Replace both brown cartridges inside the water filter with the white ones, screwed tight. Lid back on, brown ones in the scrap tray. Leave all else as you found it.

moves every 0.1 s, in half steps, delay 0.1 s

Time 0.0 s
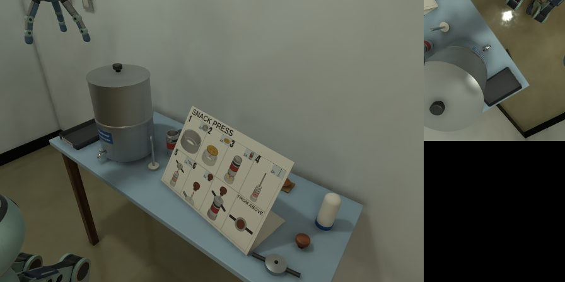C535 R393557456499600500402499521142t500418647i571541647m429541647e342497385

hold
B503498500
B511492500
B523485500
B534477500
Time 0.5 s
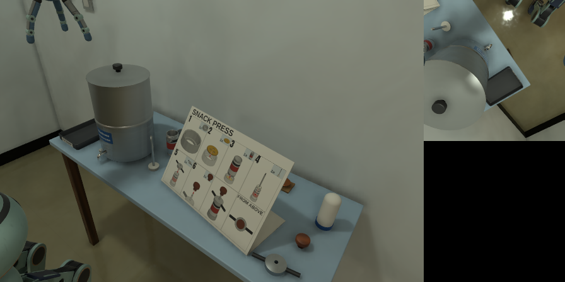C535 R396557459500600500402500521142t500418647i571541647m429541647e346497389

B541472500
B546469500
B547468500
B545469501
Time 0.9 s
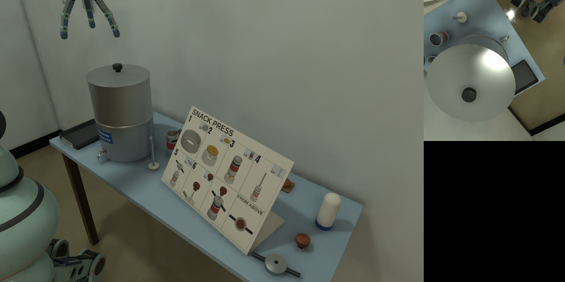C535 R414557476499600500402499521142t500418647i571541647m429541647e363497405

B541472501
B534477500
B525483500
B514491500
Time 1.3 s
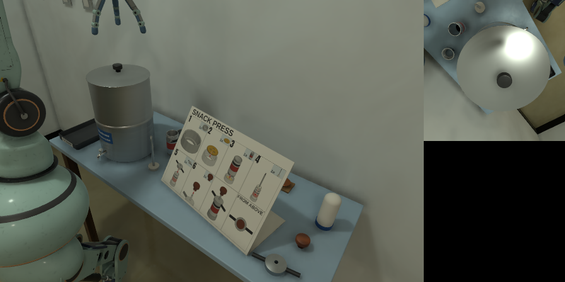C535 R427557489499600499402499521142t500418647i571541647m429541647e377497418

hold
hold
hold
hold
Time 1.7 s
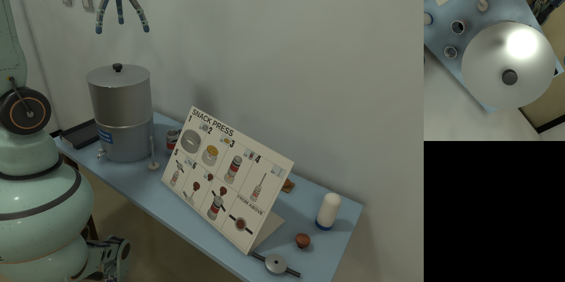C535 R427557489499600500402499521142t500418647i571541647m429541647e377497419

hold
hold
hold
R497506502500512500500t500501500i499500500m501500500
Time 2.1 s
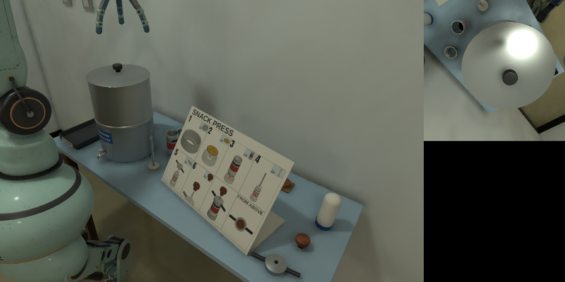C535 R428557489499600500402499521142t500418647i571541647m429541647e377497419

R493512508500524500500t500506502i493496503m507496503
R489514508500532500500t500504500i496498500m504498500
R490514507500536500500t500508503i489493504m511493504
R490514507500536500500t500501499i500500498m500500498
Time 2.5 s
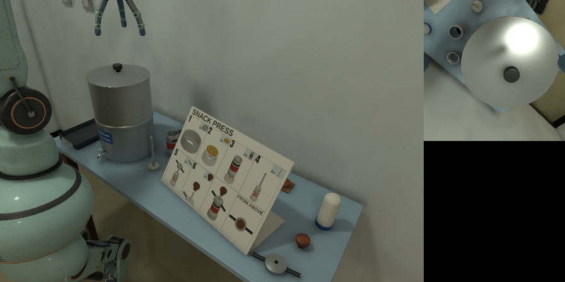C535 R426560491499600499409500542135t500423648i565538648m435538648e378497419

R490514507500536500500t500502499i500500498m500500498
R492514506500536500500i502501497m498501497
R492512506500536500500t500502499i499499499m501499499
R492512506502538499500t500504500i496498500m504498500
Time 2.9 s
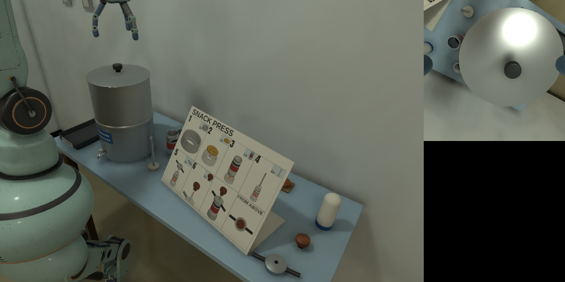C535 R424563492499600499424500565132t500426647i564537647m436537647e378497419

R492512506502538499500t500505500i496498500m504498500
R494510505501536502500i496498500m504498500
R495510506501536502500t500503500i496498500m504498500
R495512506500538500500i496498500m504498500
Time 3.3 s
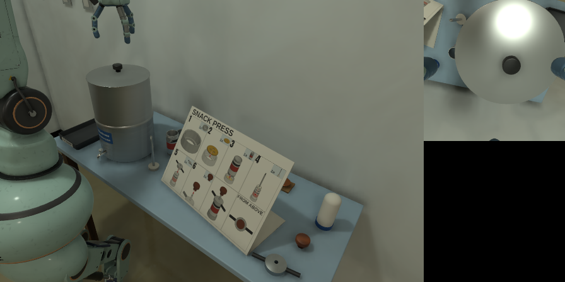C535 R422565494499600500445500584121t500431647i559534647m441534647e378497419

R494512505500538500500t500508500i496498500m504498500
R494510505500536500500t500503500i496497500m504498500
R494512505500536500500t500508500i496497500m504497500
R494512505500538500500t500501500i496497500m504497500
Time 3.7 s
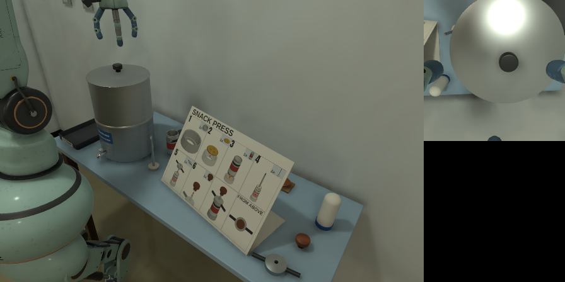C535 R421568495500600500471500596110t500436647i555531647m445532647e378497419

R494512505500538500500t500507500i496498500m504497500
R495512504500536500500t500501500i496498500m504498500
R495512504500536500500t500507500i496498500m504498500
R495512504503538500500t500501500i496498500m504498500
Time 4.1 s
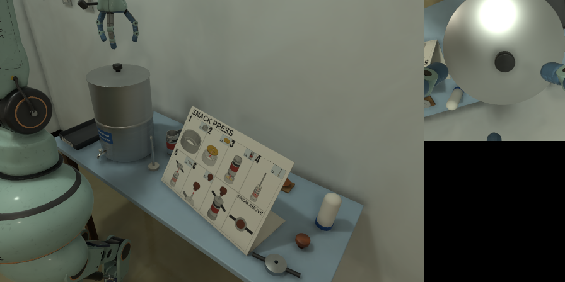C535 R420571495500600499499501600100t500441647i550529647m450529647e379497420

R495512504503536500500t500507500i496498500m504498500
R495512504500536500500t500501500i496497500m504498500
R496514505500536500500t500508500i496497500m504497500
R495514504500538500500i496497500m504497500
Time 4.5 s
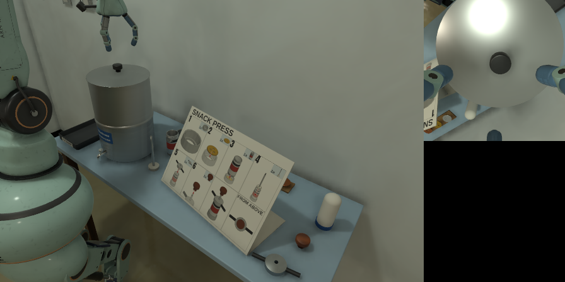C535 R419573496500600500527500596090t500446647i546526647m454526647e379497420

R496514501500538500500t500507499i495498500m504497500
R497516502500536500500i495498500m505498500
R498516504500536500500t500504500i495498500m505498500
R497516502501536502500t500505500i496497500m505498500
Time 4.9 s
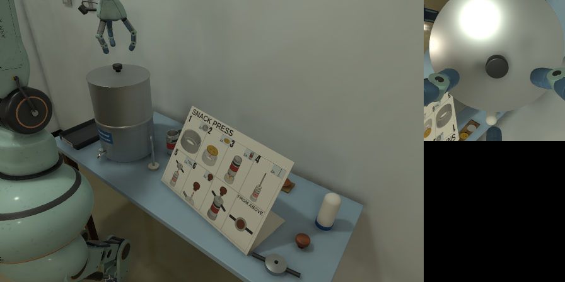C535 R418577497500600499553500585078t500453646i541524647m459524647e379498421

R497518502503536500500i496497500m504497500
R498520501502536499500t500505500i496497500m504497500
R498522501500534500500t500503500m503498500
R498528501500522500500t500512498i485492497m515492497
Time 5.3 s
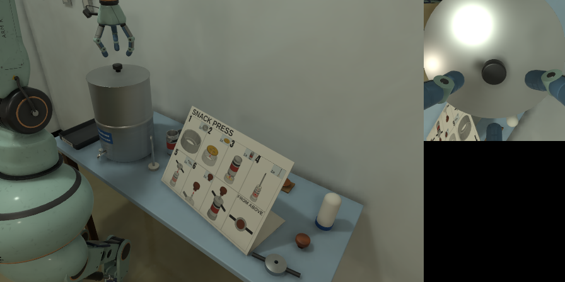C535 R417581497500600500574500567067t500459647i536521647m464521647e380498421

R500530500t500504499i494497499m506497499
R500518500t500499500i501501500m499500500
R500506500
Rt500496501i505503501m495503501
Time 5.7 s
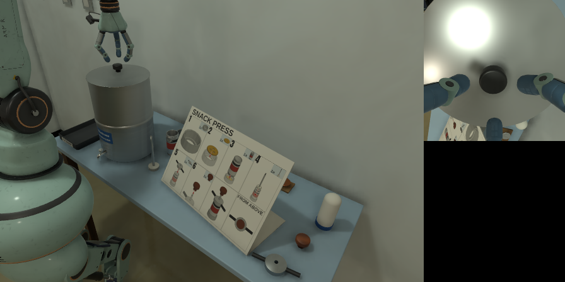C535 R417585497500600500576500565060t500462646i533519646m467518646e380498422

hold
R500502500i499500500m501500500
R500512500t500505499i493496499m507496499
R497522500t500505500i496498500m504498500
R497530500t500509498i489494497m511494497
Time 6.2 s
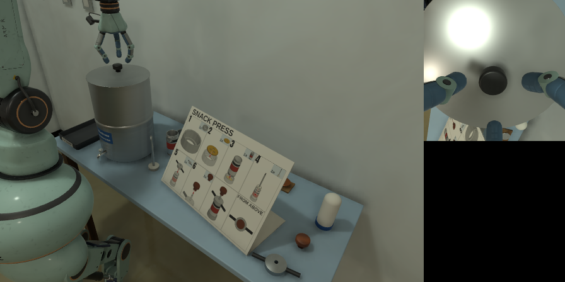C535 R417587497500600500576500565057t500462646i531518646m469518646e380498423

R497532500t500503501i499499501m502499501
R497530500t500504499i494496499m506496499
R497526500t500510497i487492496m513492496
R497516500t500499501i502501501m498501501
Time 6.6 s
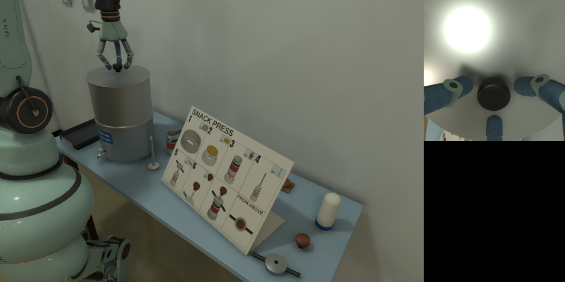C535 R417594497500600500576500565045t500468646i526515646m475515646e381498424

hold
Ri510506503m490506503
Rt500505500i496498501m504498501
Rt500513500i490494500m510494500
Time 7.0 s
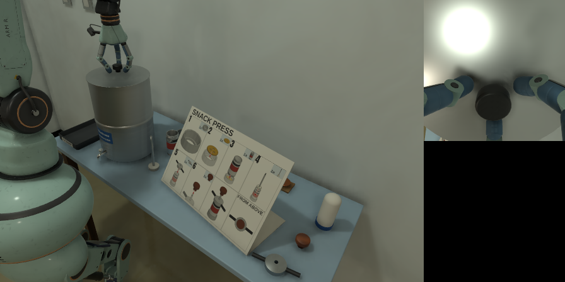C535 R416595497500600500576500565049t500467647i528516647m472516647e381498424

hold
Rt500503499i496498498m504498498
Rt500510494i486492492m514492492
Rt500521488i473484482m526485482
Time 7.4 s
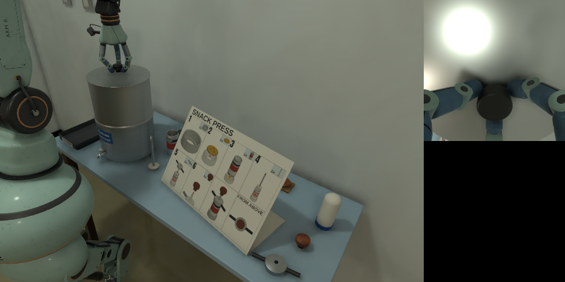C535 R416595497500600500576500565031t500476647i520512647m480511646e381498424

Rt500527484i467481476m532481476
Rt500525486m531483478
Rt500525486i469482478m530483479
Ri470482478
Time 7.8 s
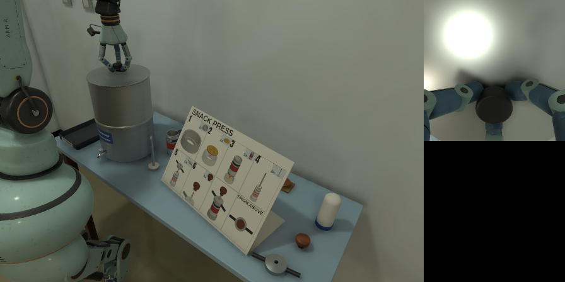C535 R416595497500600500576500565025t500479645i518511645m483509644e381498424

hold
R500496500
R500480500
R499462506
R496444525
R493436548
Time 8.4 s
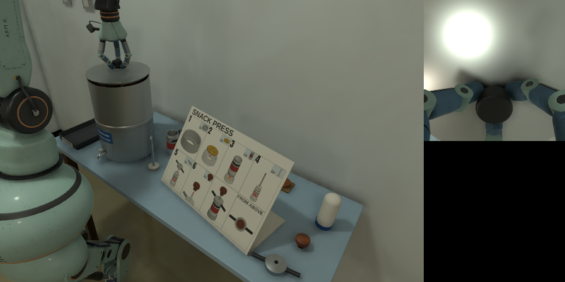C535 R416589498500600500576500565025t500479645i518511645m483509644e381498424

R488454575
R483480596
R483496606
R482500607
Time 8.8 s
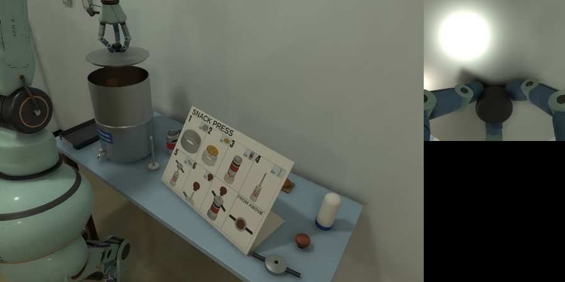C535 R413581516500600500576500565025t500479645i518511645m483509644e386502438

R482502605i470481478
R482506605
R483516606
R485530602
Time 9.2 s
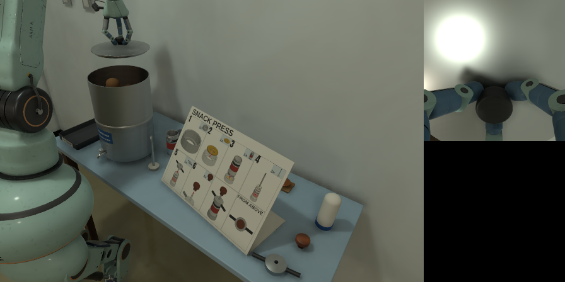C535 R409582539500600499576500565025t500479645i518510645m483509644e389511457

R485548595
R487562584
R489578567
R492592550
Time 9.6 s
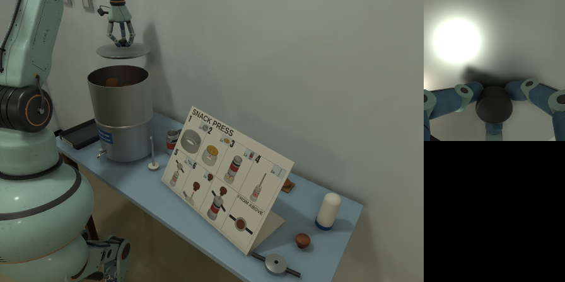C535 R406594558500600499576500565025t500479645i518510645m483509644e390524475

R495600531
R499606518
R501608509
R502608503
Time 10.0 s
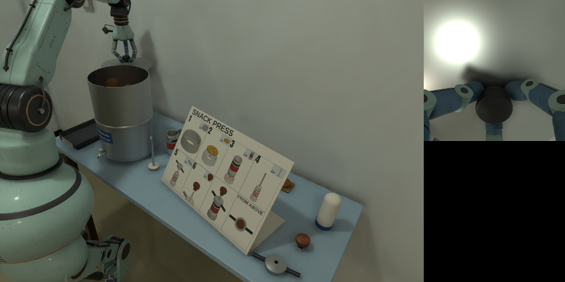C535 R405616564500600499576500565025t500479645i518510645m483509644e391532482

R502608499
R502608499i470480477
R502606499
R502606499
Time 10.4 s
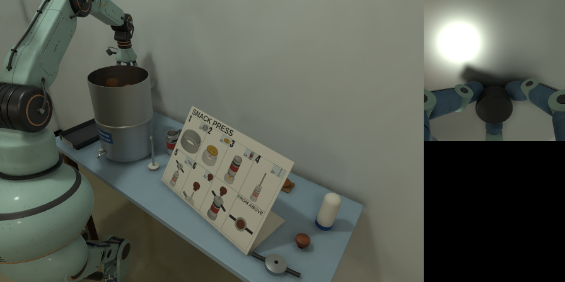C535 R405640565500600500576500565025t500479645i518510645m483509644e392541488

R500606500
R500602500
R500586500
R500566500
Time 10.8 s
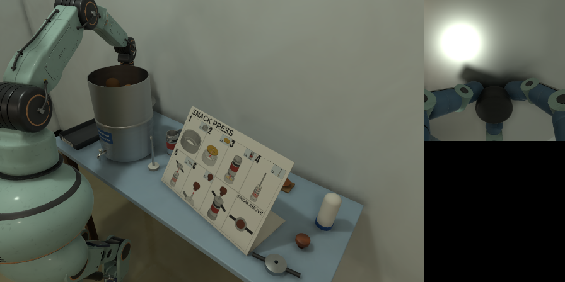C535 R405662564500600499576500565025t500479645i518510645m483509644e393552494

R500548500
R500534500
R500524500
R500518500
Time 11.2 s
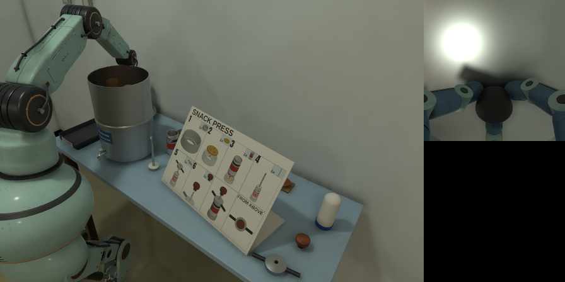C535 R405673564500600500576500565025t500479645i518510645m483509644e393557496

R500510500
hold
hold
Rt500519491i477484485m523487486
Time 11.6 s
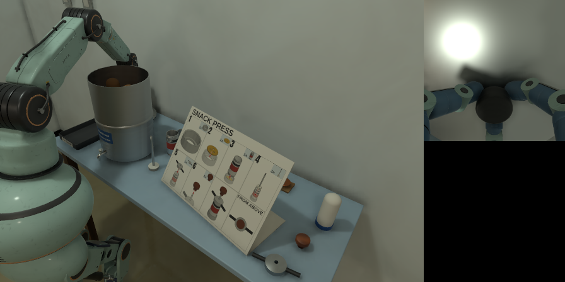C535 R405675564500600500576500565025t500479645i518510645m483509644e394558496

R500500500500500500500t500507497i491494496m508495496
Rt500499500i501500500m499500500
Rt500497500i502502500m497502500
Rt500496500i504502500m497502500
Rt500492501i507504501m493505501
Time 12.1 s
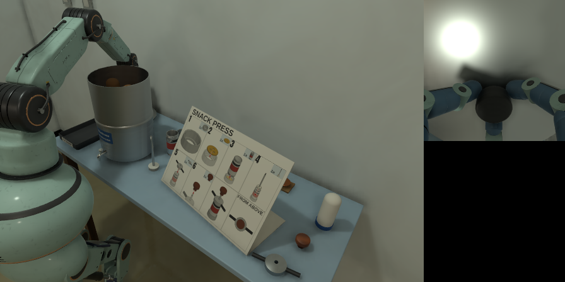C535 R405675564500600500576500565031t500476645i520512645m480511645e394558496

Rt500492501i508505501m492505501
Rt500495501i505503501m494504501
R500498500
R500482500
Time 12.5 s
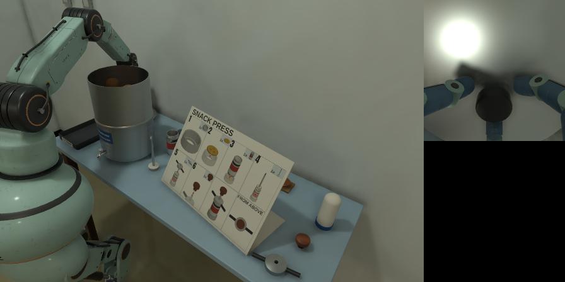C535 R405675564500600500576500565047t500468646i527516646m473515646e394558496

R499462498500502500500
R498438497500510500500
R494420495500522500500t500499500i501501500m499501500
R489406491500538500500
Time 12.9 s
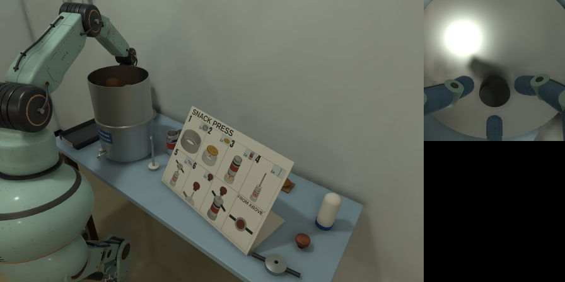C535 R404664564500600500579500561047t500468646i527516646m473516646e393550493

R483402487500550500500
R477402482498558501500
R469404478500566503500t500499500i501500500m499500500
R462410475501570502500
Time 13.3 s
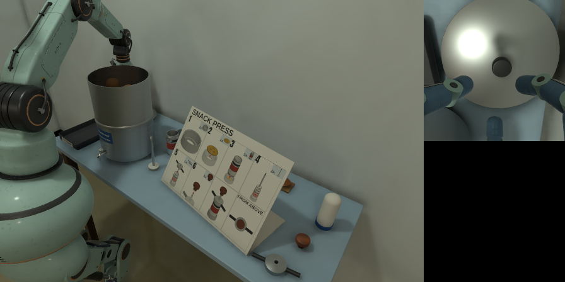C535 R400643561500600500597500525049t500467646i528516646m472517646e389535484

R457412472498572501500t500498500i501501500m498501500
R451416467498574501500
R445420461498576501500i501501500
R442422458498576501500
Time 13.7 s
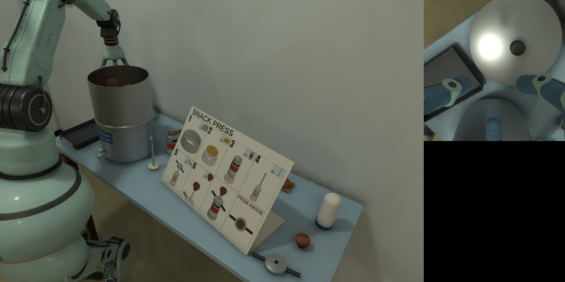C535 R390624554500600501596500471052t500466646i529517646m470517646e384522474

R443426460498572501500t500499500i502501500m499500500
R441426459498570501500
R441428459498564501500m499501500
R446432460500554500500t500499500
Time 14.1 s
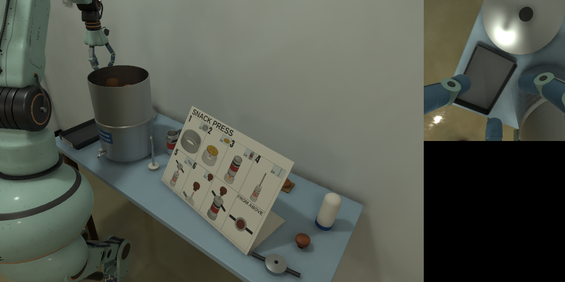C535 R378608545500600500568500426055t500465646i531518646m470517646e380513462

R452438465500546500500
R464454474498532501500
R475470486498518501500
R487486492498508501500
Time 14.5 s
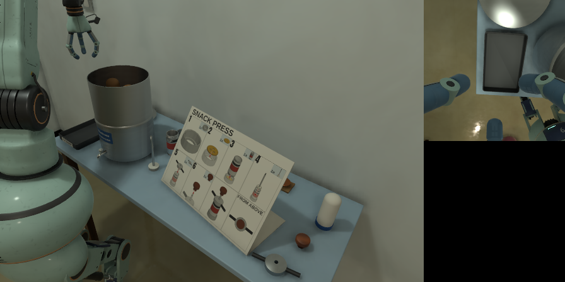C535 R369596538501600500543500410056t500464646i531518646m469518646e378508455

R496496498
hold
hold
hold
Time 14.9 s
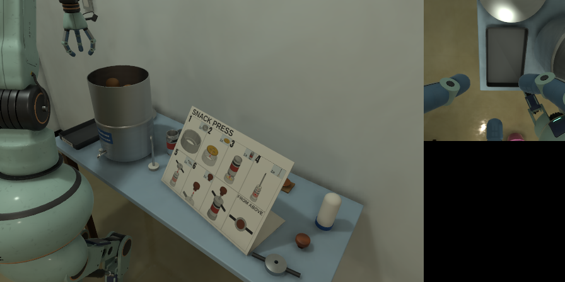C535 R367595538500600500541500409056t500464646i531518646m469518646e378508455

B498498500
B496493500
B493487500
B491482500
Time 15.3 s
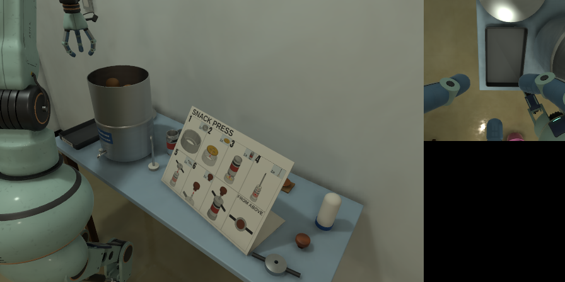C535 R369595537501600500541499409056t500464646i531518646m469518646e380508453

B489478500
B486474500
B484471500
B483468500
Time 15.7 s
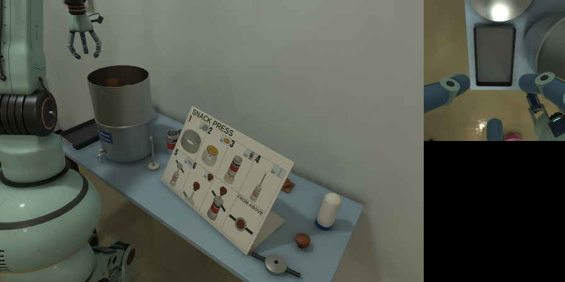C535 R378595529500600500541499409056t500464646i531518646m469518646e390508445

B482466500
B481464500
B481463499
B481463499
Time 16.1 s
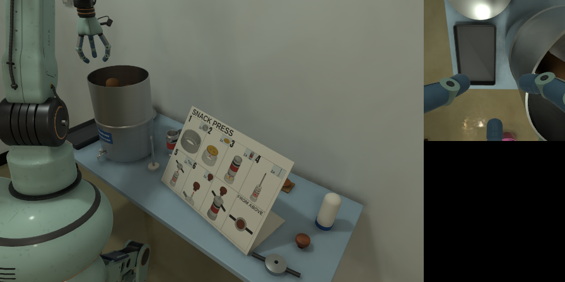C535 R391595518500600500541500409056t500464646i531518646m469518646e403508433

B481464500
B482466500
B483468500
B485470500
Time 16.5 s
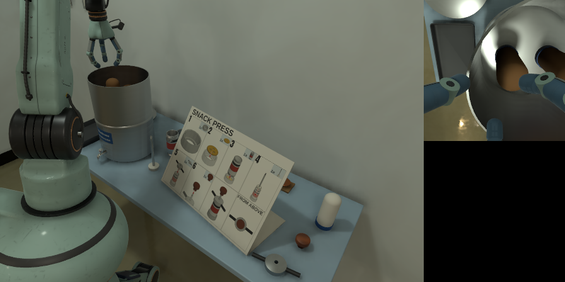C535 R405595507500600500541500409056t500464646i531518646m469518646e416508423

B486473500
B488478500
B490482500
B493487500
